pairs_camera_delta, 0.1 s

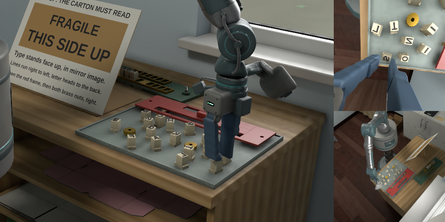R 123 87 1190, -5 93 38, 71 -23 66, 25. Base. Camera 576, 6 -93 -37

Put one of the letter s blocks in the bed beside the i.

position x=-1 y=+15 z=+7 rotation rx=+0.0 ry=-0.3 rz=-0.1 | base forward=+0 left=+0 turn_left=+0.0
